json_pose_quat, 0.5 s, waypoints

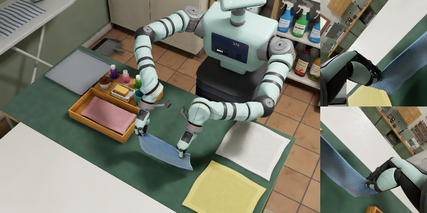R 702 -98 147, 0 1 -100, 100 0 0, 0, tips 13 29 105, 18 41 105, 5 41 104. L 702 91 147, 0 0 -100, -100 0 0, 1, tips 12 -30 105, 19 -42 106, 4 -44 106. Base. Camera 1425 479 1333, -56 -37 -74, -54 84 -2
{"right": {"position": [0.702, -0.098, 0.147], "rotation": [0.002, -0.706, -0.708, -0.003], "gripper": 0.000, "thumb": [0.013, 0.029, 0.105], "index": [0.018, 0.041, 0.105], "middle": [0.005, 0.041, 0.104]}, "left": {"position": [0.702, 0.091, 0.147], "rotation": [0.001, -0.708, 0.706, -0.002], "gripper": 0.001, "thumb": [0.012, -0.030, 0.105], "index": [0.019, -0.042, 0.106], "middle": [0.004, -0.044, 0.106]}, "base": [0.000, 0.000, 0.000]}

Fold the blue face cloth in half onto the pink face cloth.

{"right": {"position": [0.696, -0.099, 0.191], "rotation": [0.002, -0.693, -0.721, 0.001], "thumb": [0.015, 0.057, 0.093], "index": [0.016, 0.024, 0.096], "middle": [0.004, 0.034, 0.101]}, "left": {"position": [0.688, 0.091, 0.192], "rotation": [0.002, -0.721, 0.693, -0.002], "gripper": 0.000, "thumb": [0.015, -0.057, 0.093], "index": [0.015, -0.025, 0.096], "middle": [0.004, -0.035, 0.101]}}
